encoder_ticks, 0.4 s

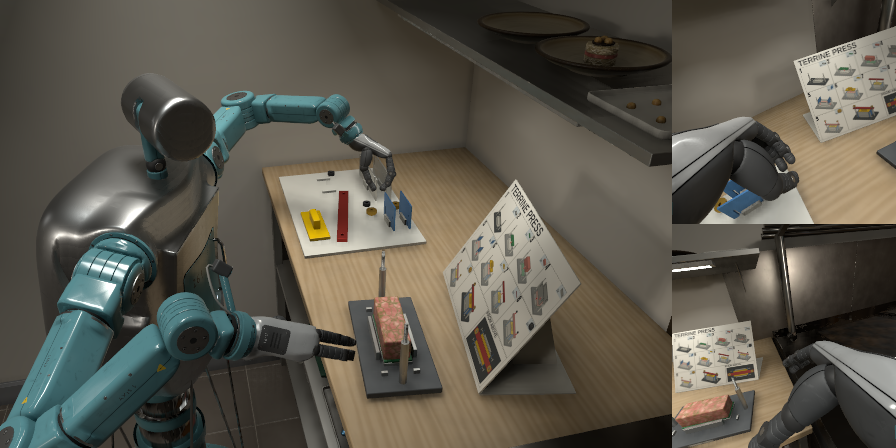R joints -4 71 43 132 92 -66 66, 420 -302 271, 20 74 -65, 97 -26 0, 96, tips 15 -12 123, 24 105 124, 6 106 125. L joints 27 93 -9 114 88 -56 50, 480 395 193, 9 -40 -91, -96 -27 2, 9, tips 16 -35 123, 23 -59 124, 6 -59 124. Torso joints 288. Base. Camera 546 -1028 893, -11 86 -50, 99 12 0
2002,2853,2541,3546,3095,1299,2801,96,15,-12,123,24,105,124,6,106,125,2352,3106,1947,3347,3051,1409,2613,9,16,-35,123,23,-59,124,6,-59,124,288,0,0,2048

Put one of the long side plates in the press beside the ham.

2002,2854,2541,3546,3096,1299,2801,96,15,-12,123,24,105,124,6,106,125,2455,3229,1746,3209,3203,1487,2377,16,16,-31,125,24,-62,126,6,-63,126,287,0,0,2048
